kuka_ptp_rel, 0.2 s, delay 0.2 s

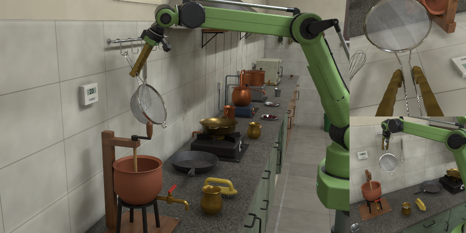R joints -26 27 83 -15 62 30, 892 349 596, 51 0 -86, 0 100 0, 23. Torso joints 299. Camera 206 1754 787, 34 -91 -24, -94 -34 0

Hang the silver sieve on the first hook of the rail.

PTP_REL {A1 -0.40, A2 -1.36, A3 3.69, A4 -5.04, A5 -5.35, A6 3.29}
GRIP(0.0)
